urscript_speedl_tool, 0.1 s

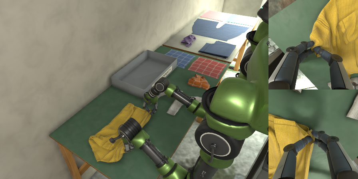R 69 965 973, 3 100 -2, 98 -4 -21, 0, tips 0 -9 144, 12 3 146, -12 2 146. L -74 905 651, 0 100 0, -42 0 91, 0, tips 0 8 144, 12 -5 146, -12 -4 146. Base. Camera 1004, -3 62 78, 100 4 0

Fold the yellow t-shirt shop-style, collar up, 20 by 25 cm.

speedl(in_tool([0.022, -0.043, -0.027, -0.11, -0.07, 0.00]), a=5) # right
rq_move(255) # right
set_thumb([0.000, 0.000, 0.000]) # right
set_index([0.000, 0.000, 0.000]) # right
set_middle([0.000, 0.000, 0.000]) # right
speedl(in_tool([0.068, 0.101, -0.066, 0.05, -0.02, 0.04]), a=5) # left
rq_move(255) # left
set_thumb([0.000, 0.000, 0.000]) # left
set_index([0.000, 0.000, 0.000]) # left
set_middle([0.000, 0.000, 0.000]) # left
set_base([0.000, 0.000, 0.00])
